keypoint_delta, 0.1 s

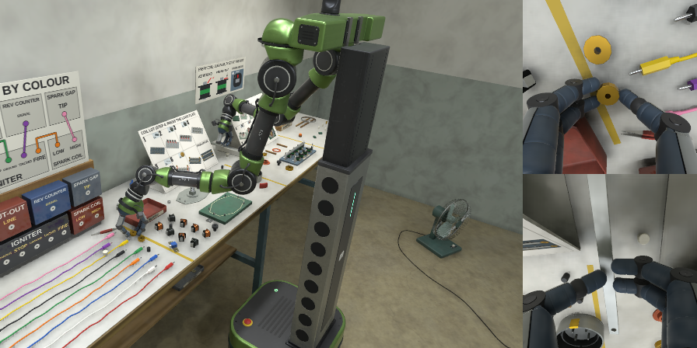R -128 829 1965, 2 100 4, 48 -4 88, 5, tips 0 -12 128, 12 10 130, -12 10 130. L -407 896 1229, 0 100 0, -81 0 -59, 20, tips 0 19 146, 12 -20 147, -12 -18 147. Base. Camera 914, 4 45 89, 100 -9 0

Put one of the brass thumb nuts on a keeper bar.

R500500500502499504498500496t500511493i500492496m500492495 L500495500515500511485500489t500489495i500508497m500508497 B500500500
